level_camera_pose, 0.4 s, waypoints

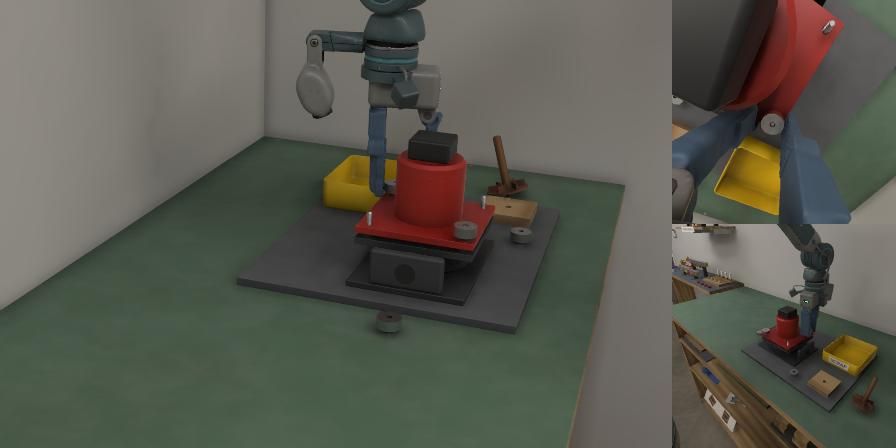R 75 403 1187, 0 100 -1, -100 0 9, 34. Camera 488, 1 36 93, 100 -4 0
R519601547500600499400500509034

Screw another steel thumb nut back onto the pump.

R519601544500600500425500434034
